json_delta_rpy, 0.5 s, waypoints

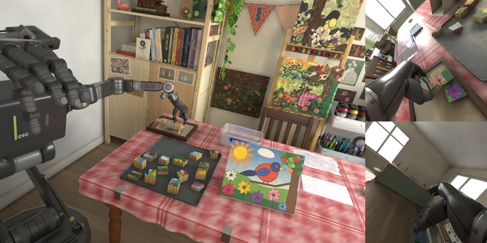R 749 -243 551, 63 8 -77, 76 15 63, 96, tips 15 -12 123, 21 106 124, 4 106 125, -13 107 122, -28 104 102. L 296 751 70, 1 0 -100, -97 -23 -1, 26, tips 15 -18 124, 15 -75 126, 6 -44 66, -10 -41 59, -21 -41 54. Base. Camera 1067 -408 702, -50 77 -41, 80 58 12

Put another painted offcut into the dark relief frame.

{"right": {"position": {"x": 0.0, "y": -0.1, "z": -0.1}, "rotation": {"roll": -0.1, "pitch": 0.0, "yaw": 0.0}, "thumb": {"thumb_x": -0.1, "thumb_y": 0.1, "thumb_z": 0.0}, "index": {"index_x": 0.0, "index_y": -0.1, "index_z": 0.0}, "middle": {"middle_x": 0.0, "middle_y": -0.1, "middle_z": 0.0}, "ring": {"ring_x": 0.0, "ring_y": -0.1, "ring_z": 0.0}, "little": {"little_x": 0.0, "little_y": -0.1, "little_z": 0.0}}, "left": {"position": {"x": 0.0, "y": -0.8, "z": -16.8}, "grip": 0.12, "thumb": {"thumb_x": 0.1, "thumb_y": -6.4, "thumb_z": -0.7}, "index": {"index_x": 0.0, "index_y": 5.7, "index_z": -1.5}, "middle": {"middle_x": 0.0, "middle_y": 0.0, "middle_z": -0.1}, "ring": {"ring_x": -0.1, "ring_y": -0.2, "ring_z": -0.1}, "little": {"little_x": 0.4, "little_y": 0.0, "little_z": -0.1}}, "base": {"forward": 0.0, "left": -0.1, "turn_left": 0.0}}
